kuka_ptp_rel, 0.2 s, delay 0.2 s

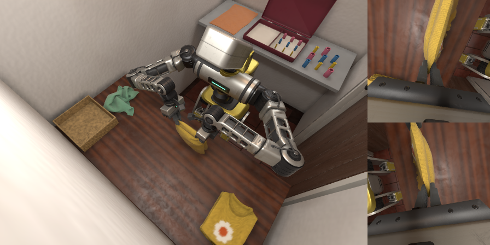R joints 66 37 -50 131 90 -99 -3, 320 -67 1007, 5 37 -93, 100 -2 4, 8. L joints 103 36 -87 126 -78 89 0, 321 82 1008, 5 -6 -100, -100 0 -5, 8. Torso joints 387. Base. Camera 695 233 1811, -41 -30 -86, -63 78 3

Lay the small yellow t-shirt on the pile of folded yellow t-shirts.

R: PTP_REL {A1 5.84, A2 -1.16, A3 -1.71, A4 -3.02, A5 1.78, A6 0.90, A7 0.23}
R: GRIP(7.8)
L: PTP_REL {A1 2.52, A2 1.01, A3 1.66, A4 -2.18, A5 1.58, A6 2.54, A7 -2.62}
L: GRIP(4.5)
